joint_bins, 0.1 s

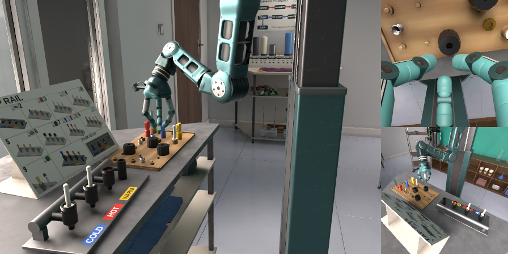R joints 38 0 116 41 -105 113, 357 -131 126, 0 0 -100, -72 -69 0, 22, tips 0 -19 153, 17 10 152, -17 10 153. Torso joints 741. Base. Camera 43 930 439, 18 -94 -29, -98 -18 -3

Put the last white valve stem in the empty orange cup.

141 136 116 129 123 118 38 128 128 128 128 128 128 128 128 128 128 128 128 128
